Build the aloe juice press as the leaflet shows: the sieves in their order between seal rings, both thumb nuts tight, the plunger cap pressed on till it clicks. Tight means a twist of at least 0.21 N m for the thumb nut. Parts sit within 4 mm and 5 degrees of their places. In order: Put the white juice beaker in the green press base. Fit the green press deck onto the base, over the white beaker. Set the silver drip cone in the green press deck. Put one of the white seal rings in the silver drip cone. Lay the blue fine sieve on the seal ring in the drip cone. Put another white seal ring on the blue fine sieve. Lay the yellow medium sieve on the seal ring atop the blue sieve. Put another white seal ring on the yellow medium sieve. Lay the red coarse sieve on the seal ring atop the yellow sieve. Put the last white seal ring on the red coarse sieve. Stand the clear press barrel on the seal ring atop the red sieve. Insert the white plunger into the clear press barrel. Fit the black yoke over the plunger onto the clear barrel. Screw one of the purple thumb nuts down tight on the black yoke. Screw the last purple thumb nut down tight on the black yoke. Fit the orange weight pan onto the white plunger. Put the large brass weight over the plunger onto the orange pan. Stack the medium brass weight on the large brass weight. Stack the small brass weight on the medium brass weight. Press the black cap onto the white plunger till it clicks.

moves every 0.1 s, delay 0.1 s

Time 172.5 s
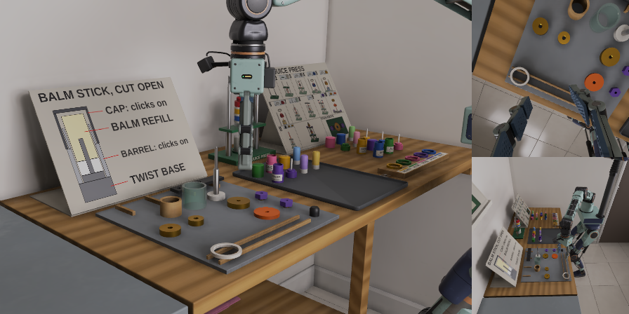C515 R509565497500600500504500600070e588472528

B489509500
B497504500
R500500502 B500507500
B501515500
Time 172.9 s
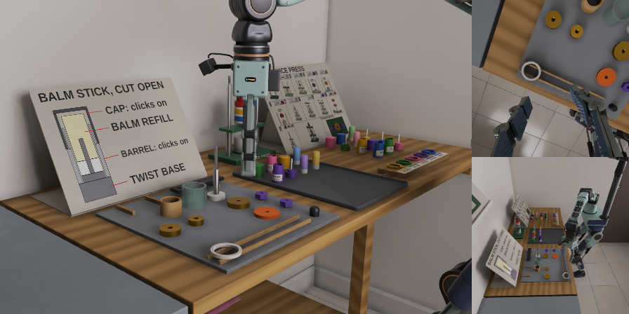C515 R510565489500600500504500600070e589472521

B500522500
B499526500
B499526500
B500522499
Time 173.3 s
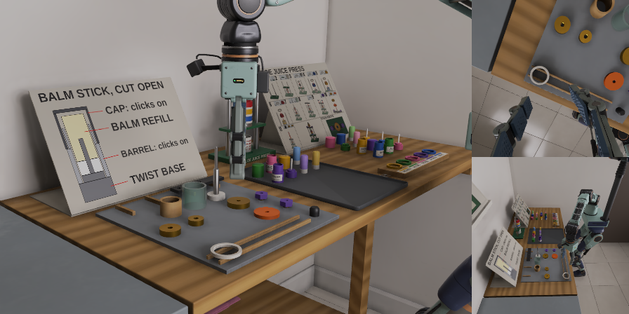C515 R504565483500600500504500600070e583472515

B500514499
hold
hold
hold
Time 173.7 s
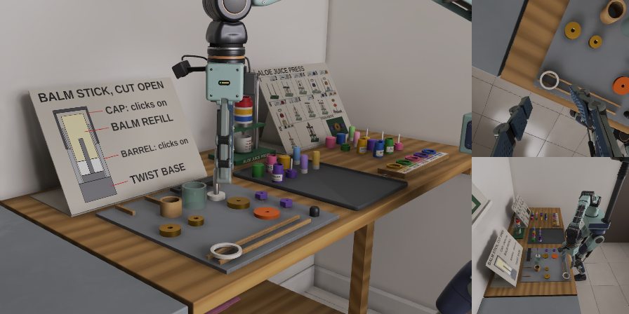C515 R499565478500600500505500600070e579472510

hold
hold
hold
R500512498
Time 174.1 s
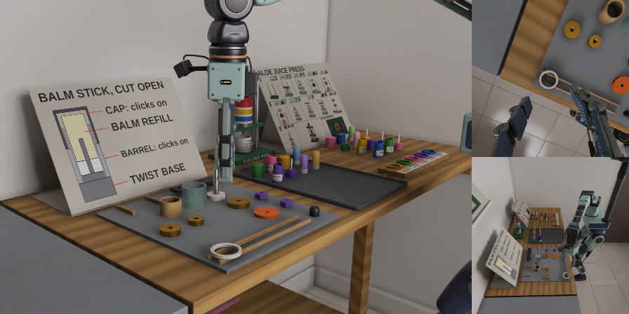C515 R500565479500600500505500600070e579472510

R500525496
R500539496
R500547497
R500547499
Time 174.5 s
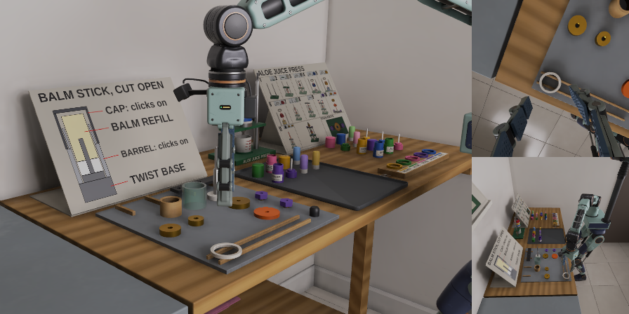C515 R500578477500600500505500600070e577477509

R500540500
R500528500
R500517500
R500508500
